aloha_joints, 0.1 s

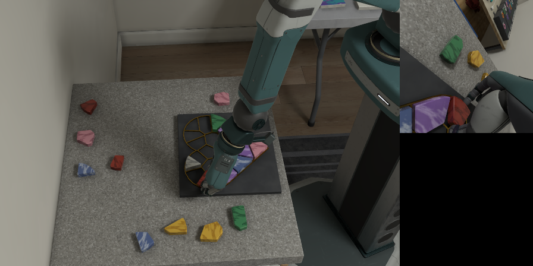R joints -4 49 120 -18 -57, 536 13 38, 15 -50 -86, 63 72 -31, 26, tips 15 17 124, 15 73 125, 6 44 63. Torso joints 787. Base. Camera 830 651 1063, -25 -59 -77, -92 39 0
[-0.069, 0.857, 2.088, -0.322, -0.997, 0.27, 0.015, 0.017, 0.124, 0.015, 0.073, 0.125, 0.006, 0.044, 0.063, 0.787, 0.000, 0.000, 0.000]

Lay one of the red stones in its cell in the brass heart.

[-0.070, 0.833, 2.098, -0.308, -0.996, 0.34, 0.015, 0.012, 0.124, 0.015, 0.079, 0.125, 0.006, 0.043, 0.066, 0.787, 0.000, 0.000, 0.000]
